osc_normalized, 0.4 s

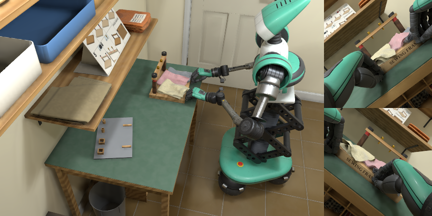R 497 -48 20, 63 18 -76, 73 20 65, 0, tips 16 49 123, 24 54 125, 5 45 123, -12 46 121, -28 49 110. L 492 111 18, 63 -14 -76, -74 17 -65, 0, tips 15 -41 124, 22 -51 126, 4 -47 124, -12 -50 121, -28 -53 109. Base. Camera 283 1598 1286, 19 -71 -67, -97 -25 0

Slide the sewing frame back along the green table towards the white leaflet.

[0.097, -0.005, 0.000, 0.000, 0.000, 0.000, 1.00, 0.000, 0.000, 0.000, 0.000, 0.000, 0.000, 0.000, 0.000, 0.000, 0.000, 0.000, 0.000, 0.000, 0.000, 0.000, 0.096, -0.002, 0.000, 0.000, 0.000, 0.000, 1.00, 0.000, 0.000, 0.000, 0.000, 0.000, 0.000, 0.000, 0.000, 0.000, 0.000, 0.000, 0.000, 0.000, 0.000, 0.000, 0.000, 0.000, 0.000]
